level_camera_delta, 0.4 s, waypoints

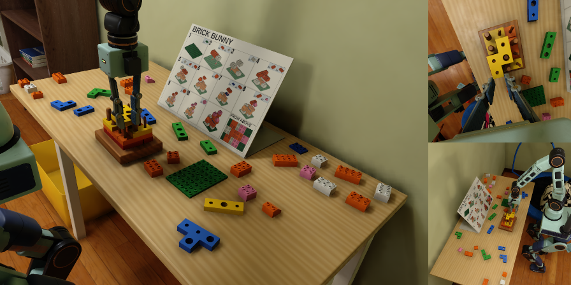R -186 411 744, -1 100 -1, 77 1 64, 28. Base. Camera 539, 4 53 85, 100 -7 0

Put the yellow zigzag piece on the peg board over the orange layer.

R499527501500500500492 B500500500
